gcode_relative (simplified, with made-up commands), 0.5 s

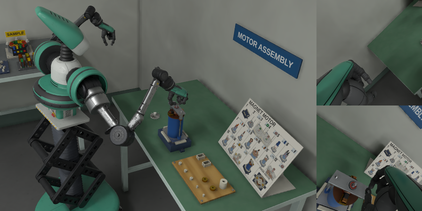R 368 -504 252, 0 -1 -100, 93 -37 0, 4, tips 18 32 106, 18 60 108, 7 43 65, -10 41 58, -22 41 52. L 410 183 338, -1 0 -100, -91 42 1, 8, tips 15 -31 124, 15 -63 126, 7 -44 74, -10 -40 66, -22 -39 59. Base. Camera -631 -1512 1161, 55 64 -54, 77 -64 3

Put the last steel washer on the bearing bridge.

T1 G91 G1 X29.2 Y68.1 Z6.9 A0.3 B0.2 C17.7 S0.0
T2 G91 G1 X0.0 Y0.0 Z0.0 A0.0 B0.0 C0.0 S7.3
